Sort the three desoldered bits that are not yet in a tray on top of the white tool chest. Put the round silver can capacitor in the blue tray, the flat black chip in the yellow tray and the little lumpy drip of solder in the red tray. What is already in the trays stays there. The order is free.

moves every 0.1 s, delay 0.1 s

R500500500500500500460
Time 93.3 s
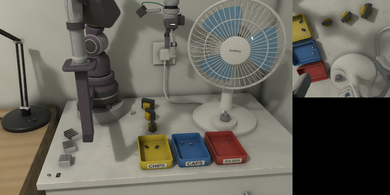C526 R519559448500600500491500600092e473511462

R494505503500502500460
R486513507500504501460
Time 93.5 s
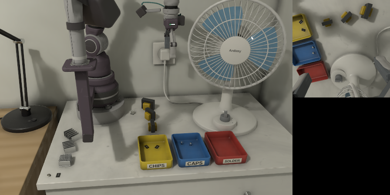C526 R519559448500600500491500600091e473511462

R476525511500511504460
R469535513501519507460
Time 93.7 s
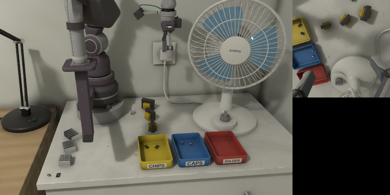C526 R516562449499600500494500600078e471510463

R466543514501525510460
R467548514501525513460
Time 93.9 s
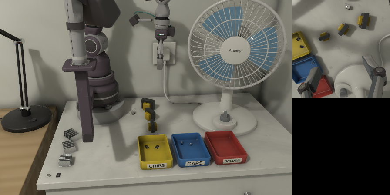C526 R510569452495600501507500600061e469510464

R470551513502524514466
R472552513504524514500
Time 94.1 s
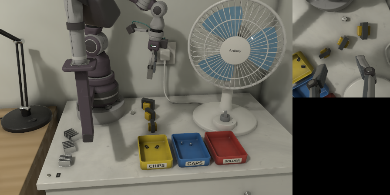C526 R504578454487599503523500597042e469509464

R475553514506524513500
R477552514506524512500
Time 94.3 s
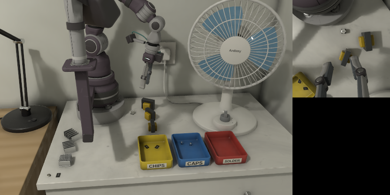C526 R499588457479597508538500593024e473510463

R481547513505520509500
R486538510503513505500
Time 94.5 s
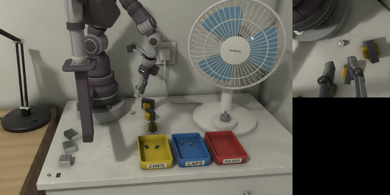C526 R495598459474595515551500586022e479513460

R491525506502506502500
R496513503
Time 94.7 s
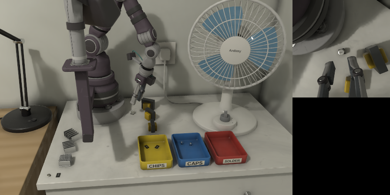C526 R493604461472594519557500582022e485516458

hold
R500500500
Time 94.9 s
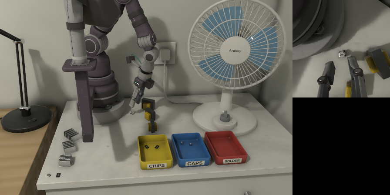C526 R492606462472594520558500582022e487518457

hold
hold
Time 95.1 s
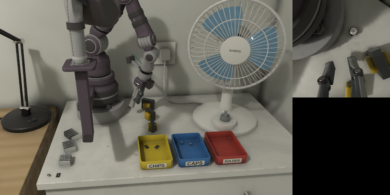C526 R492606462472594520558500582022e488518457

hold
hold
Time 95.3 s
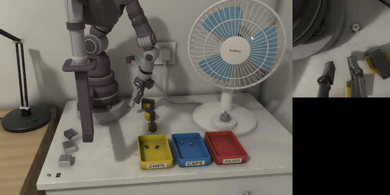C526 R492606462472594520558500582022e487518457

R500498500500499500500
R499487502501496500500
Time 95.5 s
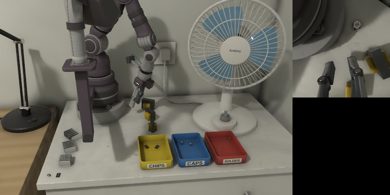C526 R492606462472594520558500582022e487518457

R498475505501491500500
R496466506501484500500
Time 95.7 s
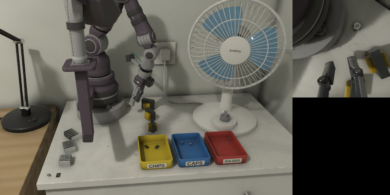C526 R492604462472594519555499583022e486517458

R495465507502479500500
R496474513503479500500
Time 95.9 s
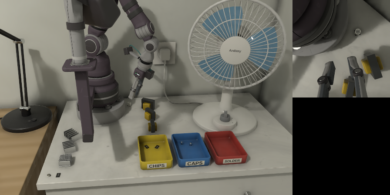C526 R491597463470594517546499589022e481514460

R498485519505482500500
R500497522508484500500
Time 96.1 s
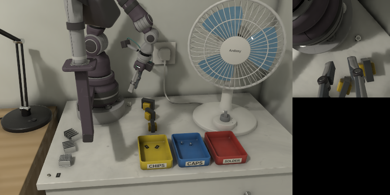C526 R491593465468594515534497594022e476512462

R500507521509484500500
R500519524502483500500
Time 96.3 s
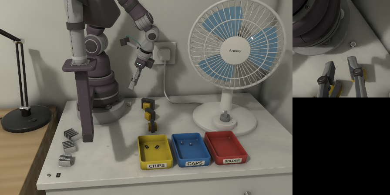C526 R491592470467593516525492597022e476511463

R499529526494483499500
R497533521491487498500
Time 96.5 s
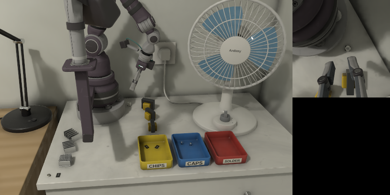C526 R491596474465593513514492599022e479513464

R494531513493493498500
R495520506496497499500
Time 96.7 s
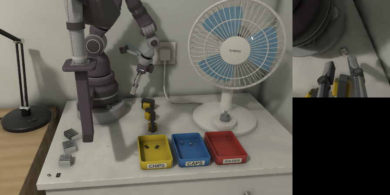C526 R490603478465594504506498600022e485515467

R497509502
hold
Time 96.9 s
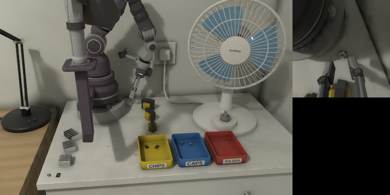C526 R489606479466594502505500600022e488518469

hold
hold
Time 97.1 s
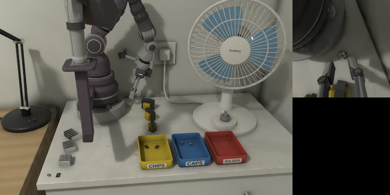C526 R489606479466594502505500600022e489518469

R498506501
R496512501
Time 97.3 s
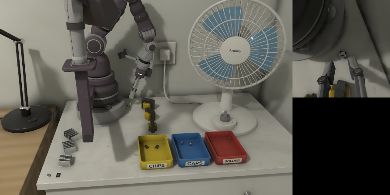C526 R489606479466594502505500600022e489518469

R494517502
R494518502
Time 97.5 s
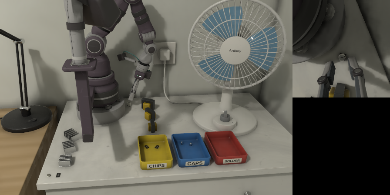C526 R488609479466594502505500600022e490519469

R495515501
R496511500
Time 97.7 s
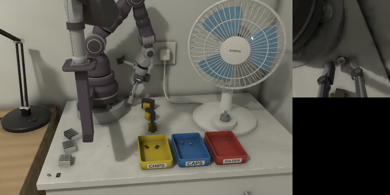C526 R487612479466594502505500600022e493521470

R498506500
R499503500
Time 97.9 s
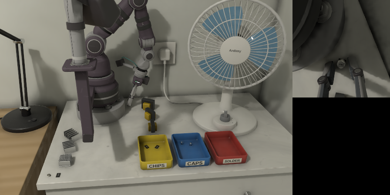C526 R486614479466594502505500600022e495523470

hold
hold
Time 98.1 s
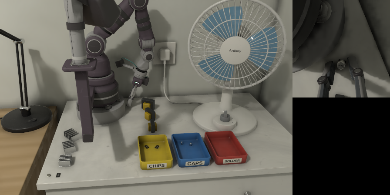C526 R486615479466594502505500600022e495524470

R500500500500500500486
hold
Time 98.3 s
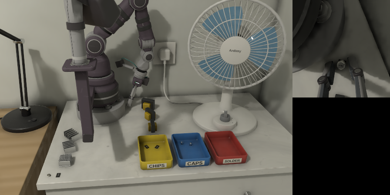C526 R486615479466594502505500600022e495524470

hold
hold
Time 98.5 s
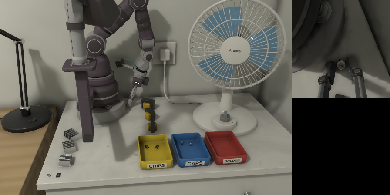C526 R486615479466594502505500600018e495524470

hold
hold
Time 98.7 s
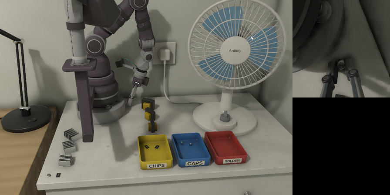C526 R486615479466594502505500600011e495524470

hold
R500500500500500500496
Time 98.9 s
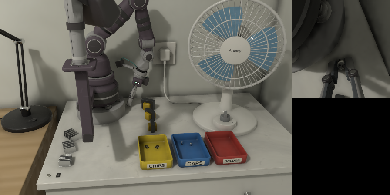C526 R486615479466594502505500600011e495524470

hold
hold
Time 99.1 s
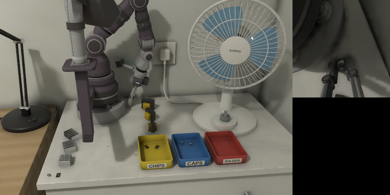C526 R486615479466594502505500600011e495524470

hold
hold
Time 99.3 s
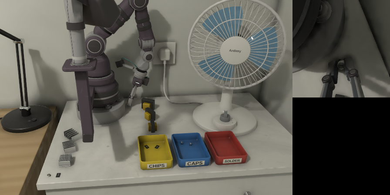C526 R486615479466594502505500600011e495524470

R501495500
R503488500
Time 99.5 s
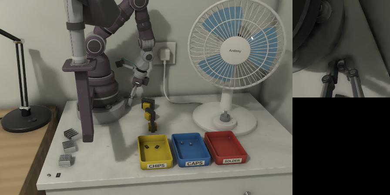C526 R486615479466594502505500600011e495524470

R507479500
R509475500
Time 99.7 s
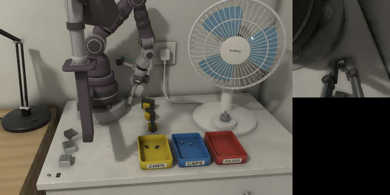C526 R487612479466594502505500600011e494522470

R507481500
R503490500
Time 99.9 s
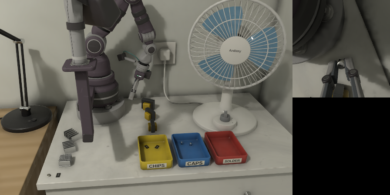C526 R489607479466594502505500600011e490519469

hold
hold
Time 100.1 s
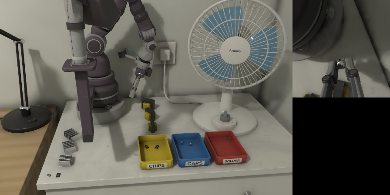C526 R489606479466594502505500600011e489518469

hold
R506491492500499499500
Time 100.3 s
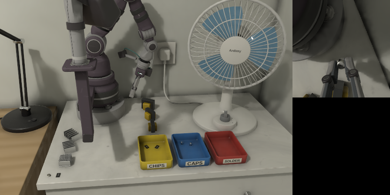C526 R489606479466594502505500600011e488518469

R513480482500498498500
R520472469500494496500
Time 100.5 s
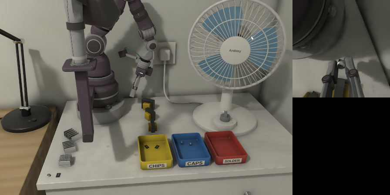C526 R490604478466594502504500600011e488517469

R524469460500489493500
R526471452501483491500
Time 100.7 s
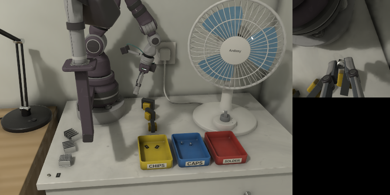C526 R494599472469595501500499600011e484515467

R527475448502479489500
R527480445503477489500
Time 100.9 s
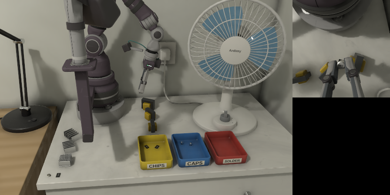C526 R499593463475597499489498599011e479513465

R528483443503476489500
R529488442504475491500
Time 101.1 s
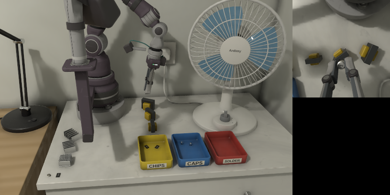C526 R504590453482598498475497597011e477512463

R529492442503473493500
R528499441502471495500
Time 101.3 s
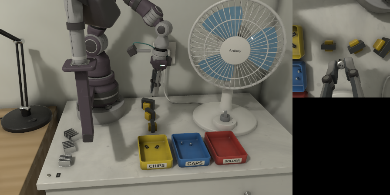C526 R509588443488599499460496592011e479513461

R528505442500469497500
R529512445496467500500
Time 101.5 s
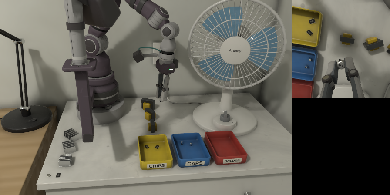C526 R514587433490600499444496583011e483515457

R530518450492467503500
R531524456488468506500
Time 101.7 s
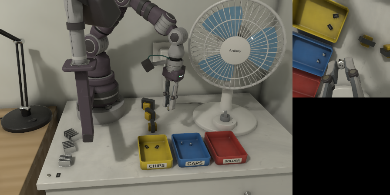C526 R519590423491599494429497570011e489520453

R530530463485470507500
R526536472486475506500
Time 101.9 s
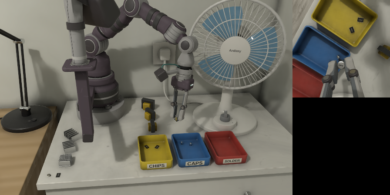C526 R524594415488598485417498555011e495527450

R520539480488481504500
R513538488492488502500
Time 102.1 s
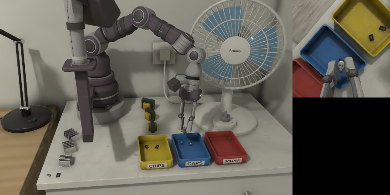C526 R529601410488596475409499542011e500534450

R508534494494493501500
R504526497
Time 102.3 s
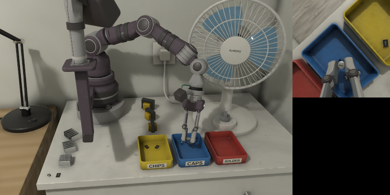C526 R531607408488595470407500536011e503540449

R502518499
R501509500500499500500
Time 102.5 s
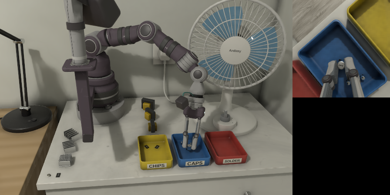C526 R532612408488594468406500535011e504544449

R500504500500499500511
R500501500
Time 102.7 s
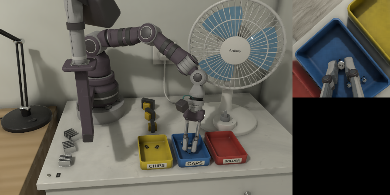C526 R532613408489594468406500534011e504546449

hold
hold
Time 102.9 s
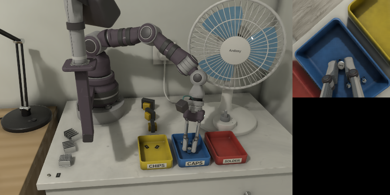C526 R532614408489594468406500534012e504546449

hold
hold
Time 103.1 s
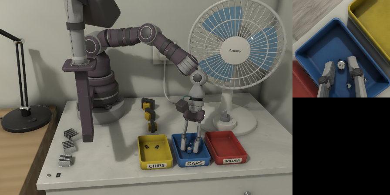C526 R532613408489594468406500534022e504546449

hold
hold
